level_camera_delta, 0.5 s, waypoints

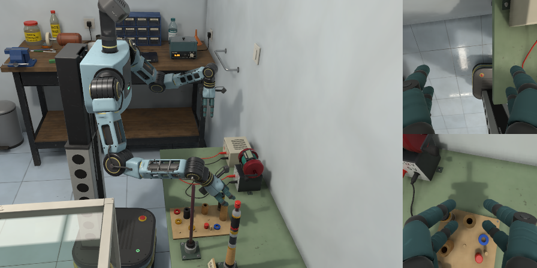R 146 937 1080, 60 76 25, 39 0 -92, 38, tips 19 -27 131, 19 27 131, -19 27 131, -19 -27 131. L 79 880 1713, 0 100 0, 4 0 -100, 112, tips 19 66 131, 19 -66 131, -19 -66 131, -19 66 131. Base. Camera 1810, 3 52 85, 100 -5 0

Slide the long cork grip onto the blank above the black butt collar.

R508544505499498501499t500501500i500500500m500500500r500500500 L499500500500500500500 B500500500
